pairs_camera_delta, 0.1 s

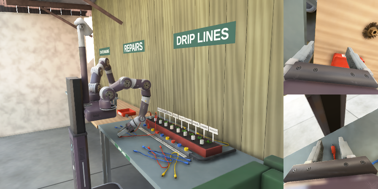R -181 318 1725, -83 56 2, -8 -15 98, 47. L -302 106 2281, 3 99 17, -46 -13 88, 94. Base. Camera 636, -4 -98 -17

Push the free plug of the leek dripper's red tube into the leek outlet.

R: position x=+2 y=+2 z=+2 rotation rx=-0.1 ry=-0.3 rz=-0.2 | L: position x=+0 y=+0 z=+0 | base forward=+0 left=+0 turn_left=+0.0
